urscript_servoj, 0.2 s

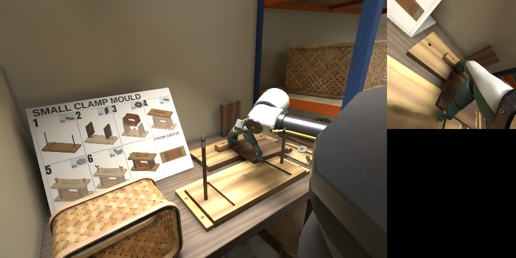R joints 0 10 94 -11 -58 18, 448 -350 46, 0 -18 -98, 96 -26 5, 96, tips 15 -24 116, 19 121 114, 4 118 117, -13 120 114, -29 116 93. Torso joints 436. Base. Camera 120 212 379, 67 -65 -36, -71 -70 -6
servoj([0.0026, 0.1820, 1.6354, -0.1855, -1.0142, 0.3175])
rq_move(0)
set_thumb([0.015, -0.024, 0.116])
set_index([0.019, 0.121, 0.114])
set_middle([0.004, 0.118, 0.117])
set_ring([-0.013, 0.120, 0.114])
set_little([-0.029, 0.116, 0.093])
set_torso([0.436])
set_base([0.000, 0.000, 0.0000])

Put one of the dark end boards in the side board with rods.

servoj([0.0116, 0.1792, 1.5917, -0.1812, -0.9998, 0.3158])
set_thumb([0.015, -0.024, 0.115])
set_index([0.022, 0.118, 0.116])
set_middle([0.004, 0.118, 0.118])
set_ring([-0.013, 0.119, 0.114])
set_base([0.000, 0.000, 0.0003])
